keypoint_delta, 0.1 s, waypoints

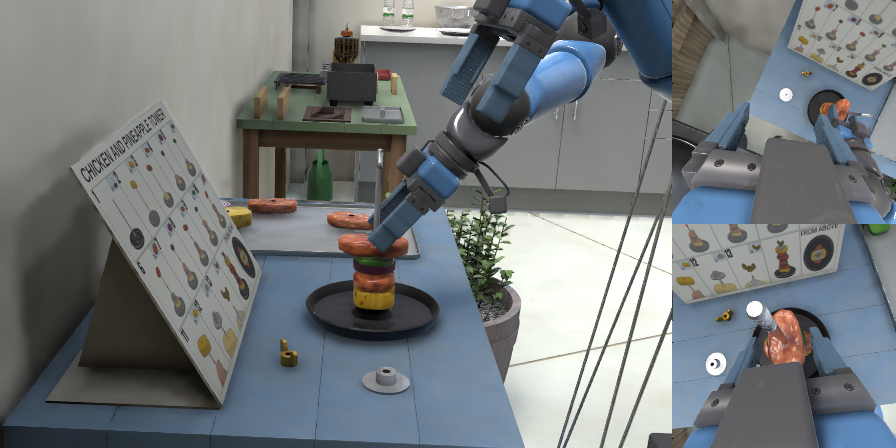R 72 346 1100, -64 77 3, 3 0 100, 71. L 149 136 901, -45 88 -11, -24 0 97, 94. Base. Camera 474, 1 30 96, 100 -3 0

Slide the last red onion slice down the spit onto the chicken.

R530450541500500503500500493 L500499501 B501500500
